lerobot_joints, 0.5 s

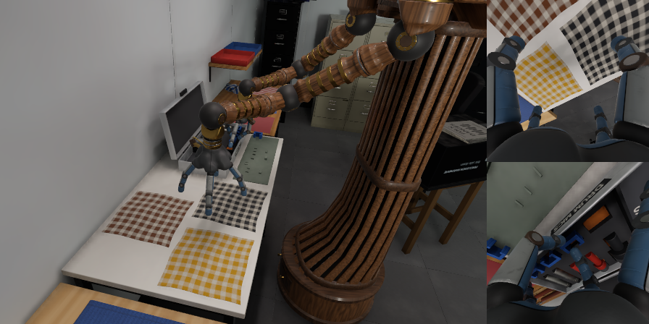R joints 63 49 -105 106 39 -85 58, 613 -244 899, 15 -4 -99, 97 -16 16, 21, tips 0 -20 178, 146 0 158, 0 20 180, -146 0 158. L joints -35 52 82 95 -53 -99 36, 670 385 1000, 0 0 -100, 0 -100 0, 195, tips 0 110 179, 110 0 179, 0 -110 179, -110 0 179. Torso joints 535. Base. Camera 577 1213 1640, -1 -85 -53, -100 -3 6
{"right_j1.pos": 63.0, "right_j2.pos": 49.4, "right_j3.pos": -104.6, "right_j4.pos": 105.5, "right_j5.pos": 39.0, "right_j6.pos": -85.1, "right_j7.pos": 57.9, "right_grip.pos": 11, "right_thumb_x.pos": 0.0, "right_thumb_y.pos": -20.0, "right_thumb_z.pos": 177.7, "right_index_x.pos": 145.6, "right_index_y.pos": 0.0, "right_index_z.pos": 157.8, "right_middle_x.pos": -0.1, "right_middle_y.pos": 20.3, "right_middle_z.pos": 179.8, "right_ring_x.pos": -145.8, "right_ring_y.pos": 0.1, "right_ring_z.pos": 157.6, "left_j1.pos": -34.7, "left_j2.pos": 52.5, "left_j3.pos": 82.1, "left_j4.pos": 94.8, "left_j5.pos": -52.6, "left_j6.pos": -99.0, "left_j7.pos": 35.8, "left_grip.pos": 100, "left_thumb_x.pos": 0.0, "left_thumb_y.pos": 109.7, "left_thumb_z.pos": 178.9, "left_index_x.pos": 109.8, "left_index_y.pos": 0.0, "left_index_z.pos": 178.8, "left_middle_x.pos": 0.0, "left_middle_y.pos": -109.8, "left_middle_z.pos": 178.8, "left_ring_x.pos": -109.8, "left_ring_y.pos": 0.0, "left_ring_z.pos": 178.8, "t1.pos": 534.6, "forward.pos": 0.0, "left.pos": 0.0, "turn_left.pos": 0.0}

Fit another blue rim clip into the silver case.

{"right_j1.pos": 62.8, "right_j2.pos": 50.0, "right_j3.pos": -104.8, "right_j4.pos": 105.8, "right_j5.pos": 39.5, "right_j6.pos": -85.1, "right_j7.pos": 58.4, "right_grip.pos": 12, "right_thumb_x.pos": 0.0, "right_thumb_y.pos": -24.4, "right_thumb_z.pos": 180.9, "right_index_x.pos": 145.5, "right_index_y.pos": 0.0, "right_index_z.pos": 157.9, "right_middle_x.pos": -0.1, "right_middle_y.pos": 19.5, "right_middle_z.pos": 179.7, "right_ring_x.pos": -145.9, "right_ring_y.pos": 0.1, "right_ring_z.pos": 157.5, "left_j1.pos": -34.6, "left_j2.pos": 52.5, "left_j3.pos": 82.1, "left_j4.pos": 94.7, "left_j5.pos": -52.6, "left_j6.pos": -99.0, "left_j7.pos": 35.8, "left_grip.pos": 100, "left_thumb_x.pos": 0.0, "left_thumb_y.pos": 109.7, "left_thumb_z.pos": 178.9, "left_index_x.pos": 109.8, "left_index_y.pos": 0.0, "left_index_z.pos": 178.8, "left_middle_x.pos": 0.0, "left_middle_y.pos": -109.8, "left_middle_z.pos": 178.8, "left_ring_x.pos": -109.8, "left_ring_y.pos": 0.0, "left_ring_z.pos": 178.8, "t1.pos": 535.0, "forward.pos": -0.1, "left.pos": 0.0, "turn_left.pos": 0.0}
